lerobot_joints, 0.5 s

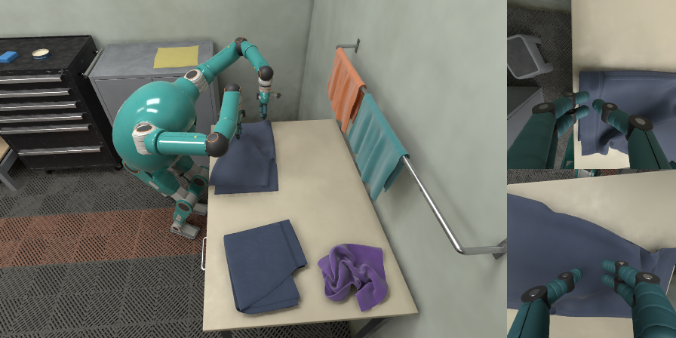R joints 130 35 -67 108 100 -100 -9, 394 47 882, 6 -3 -100, -37 93 -5, 26, tips 0 -22 145, 12 22 146, -12 21 146. L joints 134 91 -90 117 -69 80 -16, 470 246 864, 2 -13 -99, 37 -92 13, 3, tips 0 10 143, 12 -11 145, -12 -10 145. Torso joints 302. Base. Camera 791 -949 1802, -20 64 -74, 95 30 0
{"right_j1.pos": 130.3, "right_j2.pos": 34.8, "right_j3.pos": -66.7, "right_j4.pos": 107.9, "right_j5.pos": 100.3, "right_j6.pos": -99.9, "right_j7.pos": -8.8, "right_grip.pos": 20, "right_thumb_x.pos": 0.0, "right_thumb_y.pos": -21.5, "right_thumb_z.pos": 145.0, "right_index_x.pos": 11.5, "right_index_y.pos": 21.6, "right_index_z.pos": 146.3, "right_middle_x.pos": -11.5, "right_middle_y.pos": 21.1, "right_middle_z.pos": 146.4, "left_j1.pos": 133.8, "left_j2.pos": 91.4, "left_j3.pos": -90.4, "left_j4.pos": 116.8, "left_j5.pos": -69.0, "left_j6.pos": 80.3, "left_j7.pos": -16.0, "left_grip.pos": 3, "left_thumb_x.pos": 0.0, "left_thumb_y.pos": 10.0, "left_thumb_z.pos": 143.4, "left_index_x.pos": 11.5, "left_index_y.pos": -10.8, "left_index_z.pos": 145.3, "left_middle_x.pos": -11.5, "left_middle_y.pos": -10.0, "left_middle_z.pos": 145.4, "t1.pos": 302.5, "forward.pos": 0.0, "left.pos": 0.0, "turn_left.pos": 0.0}

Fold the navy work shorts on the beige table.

{"right_j1.pos": 124.5, "right_j2.pos": 50.7, "right_j3.pos": -64.6, "right_j4.pos": 114.6, "right_j5.pos": 102.2, "right_j6.pos": -100.1, "right_j7.pos": -18.6, "right_grip.pos": 17, "right_thumb_x.pos": 0.0, "right_thumb_y.pos": -20.2, "right_thumb_z.pos": 144.9, "right_index_x.pos": 11.5, "right_index_y.pos": 18.6, "right_index_z.pos": 146.4, "right_middle_x.pos": -11.5, "right_middle_y.pos": 18.4, "right_middle_z.pos": 146.3, "left_j1.pos": 135.4, "left_j2.pos": 91.3, "left_j3.pos": -89.5, "left_j4.pos": 125.0, "left_j5.pos": -70.2, "left_j6.pos": 82.0, "left_j7.pos": -7.1, "left_grip.pos": 0, "left_thumb_x.pos": 0.0, "left_thumb_y.pos": 9.5, "left_thumb_z.pos": 144.6, "left_index_x.pos": 11.5, "left_index_y.pos": -9.5, "left_index_z.pos": 146.0, "left_middle_x.pos": -11.5, "left_middle_y.pos": -8.7, "left_middle_z.pos": 145.7, "t1.pos": 302.1, "forward.pos": 0.0, "left.pos": -0.1, "turn_left.pos": 0.0}
